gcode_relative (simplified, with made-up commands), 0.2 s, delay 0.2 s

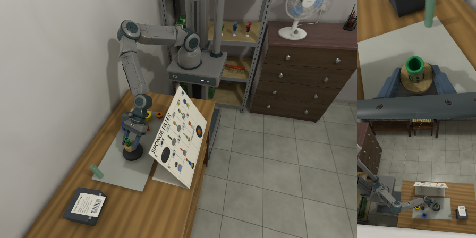R 741 -99 76, 69 -18 -70, -23 -97 2, 54. Base. Camera 1116 361 824, -60 -28 -75, -33 94 -9

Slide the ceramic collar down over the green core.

G91 G1 X-0.3 Y-0.6 Z-3.6 A0.0 B0.0 C0.0 S50.4
